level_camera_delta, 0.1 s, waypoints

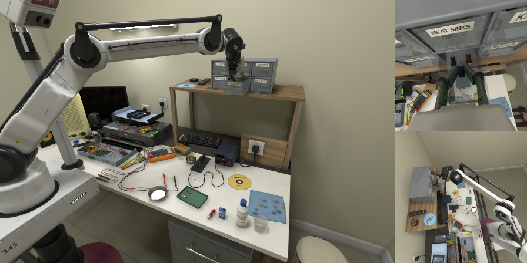R 199 191 957, 27 77 57, 91 -1 -42, 16. Camera 664, -1 43 90, 100 2 0

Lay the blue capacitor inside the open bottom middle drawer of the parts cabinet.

R499525500499500500485
